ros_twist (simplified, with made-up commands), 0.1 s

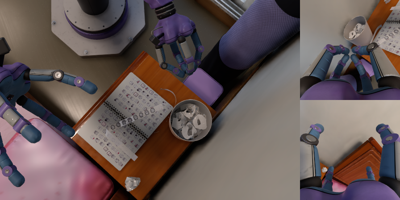R 692 -156 497, 85 52 -7, 52 -85 -4, 195, tips 0 -110 179, 109 0 179, 0 109 179, -109 0 179. L 605 202 167, 88 6 -48, 8 -100 1, 17, tips 0 21 175, 16 0 174, 0 -16 174, -16 0 174. Camera 786 12 1050, -15 5 -99, 36 93 -1

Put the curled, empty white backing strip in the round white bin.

right_twist: {linear: {x: 0.000, y: 0.000, z: 0.000}, angular: {x: 0.00, y: 0.00, z: 0.00}}
right_gripper: {position: 0.195}
right_thumb: {thumb_x: 0.000, thumb_y: 0.000, thumb_z: 0.000}
right_index: {index_x: 0.000, index_y: 0.000, index_z: 0.000}
right_middle: {middle_x: 0.000, middle_y: 0.000, middle_z: 0.000}
right_ring: {ring_x: 0.000, ring_y: 0.000, ring_z: 0.000}
left_twist: {linear: {x: -0.005, y: -0.040, z: -0.048}, angular: {x: -0.09, y: 0.01, z: -0.28}}
left_gripper: {position: 0.030}
left_thumb: {thumb_x: 0.000, thumb_y: 0.020, thumb_z: 0.022}
left_index: {index_x: 0.094, index_y: 0.000, index_z: 0.044}
left_middle: {middle_x: 0.000, middle_y: -0.094, middle_z: 0.044}
left_ring: {ring_x: -0.096, ring_y: 0.000, ring_z: 0.043}
